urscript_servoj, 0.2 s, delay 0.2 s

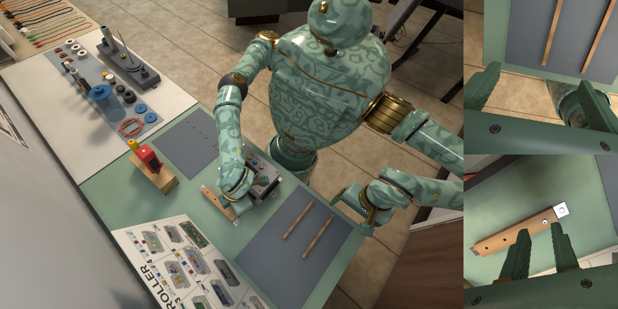R joints 113 -14 -107 39 -100 104 -149, 588 65 957, -1 0 -100, 24 97 0, 25. L joints 135 78 -112 131 140 -116 91, 375 334 986, 0 1 -100, 0 -100 -1, 90. Torso joints 249. Base. Camera 739 198 1616, -36 -35 -86, -70 72 0
servoj([1.9649, -0.2385, -1.8742, 0.6853, -1.7464, 1.8207, -2.5934]) # right
rq_move(198) # right
servoj([2.3548, 1.3597, -1.9474, 2.2832, 2.4513, -2.0178, 1.5817]) # left
rq_move(46) # left
set_torso([0.249])
set_base([0.000, 0.000, 0.0000])

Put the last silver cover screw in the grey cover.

servoj([1.8338, -0.3099, -1.9120, 0.5064, -1.7684, 1.7407, -2.6341]) # right
servoj([2.3545, 1.3612, -1.9473, 2.2829, 2.4515, -2.0174, 1.5800]) # left
